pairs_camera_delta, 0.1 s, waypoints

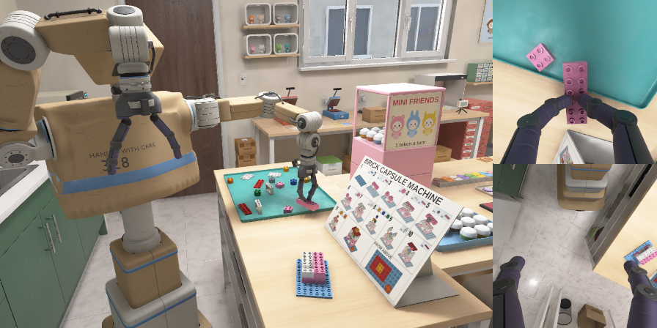R -216 -8 696, 4 94 33, 79 -23 57, 126, tips 0 -74 146, 0 74 147. L 241 134 1277, 5 94 34, 82 -23 52, 6, tips 0 12 146, 0 -11 147. Base. Camera 629, -4 -94 -33

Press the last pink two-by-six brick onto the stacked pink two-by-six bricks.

R: position x=+0 y=+0 z=+0 rotation rx=+0.0 ry=+0.0 rz=-0.1 | L: position x=-8 y=+7 z=-24 rotation rx=-0.1 ry=+2.8 rz=+1.4 grip=-6 thumb thumb_x=+0 thumb_y=-14 thumb_z=-6 index index_x=+0 index_y=+21 index_z=-11 | base forward=+0 left=+0 turn_left=+0.0
